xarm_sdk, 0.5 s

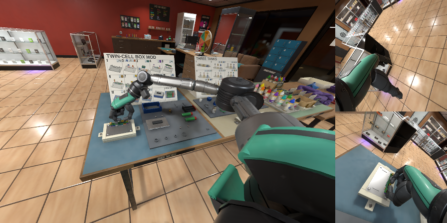R 543 -173 42, -4 9 -100, 35 93 7, 0, tips 19 35 107, 19 57 108, 6 44 64, -10 43 57, -22 41 52. L 477 360 298, 0 0 -100, -85 -53 0, 96, tips 15 12 123, 21 -106 124, 4 -106 125, -13 -107 122, -28 -104 102. Base. Head -40 30. Camera 131 -58 397, 58 -56 -59, -64 -76 9
right.set_servo_cartesian([542.5, -173.1, 41.7, 175.9, -3.7, 159.4])
right.set_gripper_position(1)
right.move_thumb(19.1, 35.4, 106.6)
right.move_index(18.8, 56.7, 108.0)
right.move_middle(6.3, 44.2, 63.8)
right.move_ring(-10.1, 43.0, 56.6)
right.move_little(-21.7, 41.3, 51.5)
left.set_servo_cartesian([477.0, 359.6, 297.6, -179.9, -0.1, -58.0])
left.set_gripper_position(850)
left.move_thumb(15.1, 12.0, 123.1)
left.move_index(21.1, -105.7, 124.2)
left.move_middle(4.0, -106.2, 125.3)
left.move_ring(-12.5, -106.9, 121.5)
left.move_little(-28.1, -104.4, 102.2)
base.move(0.0, 0.0, 0.0)
head.move(-40.3, 29.9)

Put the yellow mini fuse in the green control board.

right.set_servo_cartesian([542.8, -172.9, 35.6, 177.1, -3.9, 159.4])
right.set_gripper_position(0)
right.move_thumb(19.5, 45.7, 100.6)
right.move_index(20.9, 46.1, 101.3)
right.move_middle(6.3, 43.8, 64.1)
right.move_ring(-10.1, 42.0, 57.6)
right.move_little(-21.2, 40.9, 51.8)
left.set_servo_cartesian([477.0, 359.4, 297.6, -179.9, -0.1, -58.0])
